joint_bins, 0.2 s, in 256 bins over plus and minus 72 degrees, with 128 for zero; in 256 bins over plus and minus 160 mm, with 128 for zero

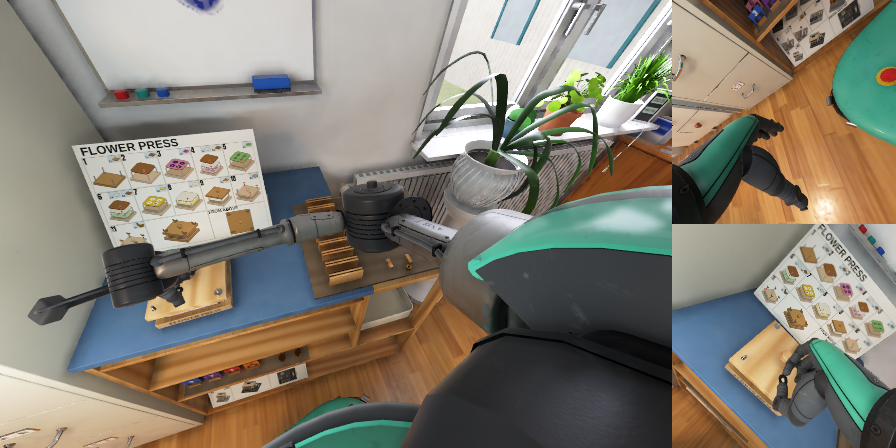R joints 67 12 -85 96 28 -89 84, 467 78 909, -1 -1 -100, 100 -4 -1, 4, tips 17 32 107, 18 60 108, 7 44 64, -10 42 58, -22 41 52. L joints -15 39 -54 58 -43 -21 100, 50 375 457, -34 19 -92, -94 -2 34, 96, tips 15 12 123, 21 -106 124, 4 -106 125, -13 -107 122, -28 -104 102. Torso joints 311. Base. Head -33 43. Camera 96 -45 1368, 57 -40 -72, -54 -84 3

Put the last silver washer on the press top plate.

128 117 128 113 128 135 121 0 128 128 128 128 128 128 128 128 128 128 128 128 128 128 128 128 128 128 128 128 128 128 255 128 128 128 128 128 128 128 128 128 128 128 128 128 128 128 128 128 128 128 128 128
